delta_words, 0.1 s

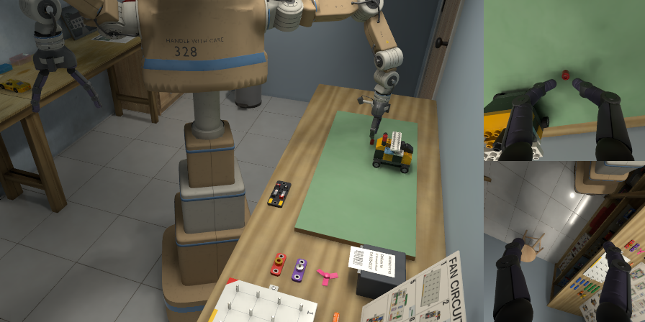R -433 457 909, 0 100 0, 99 0 16, 126, tips 0 -74 146, 0 74 147. L 522 820 1385, 0 100 0, 48 0 88, 25, tips 0 21 146, 0 -21 146. Base. Camera 892, 0 57 82, 100 0 0

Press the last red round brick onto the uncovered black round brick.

R right 0 tipaway 0 L right 2 down 8 away 3i500500500
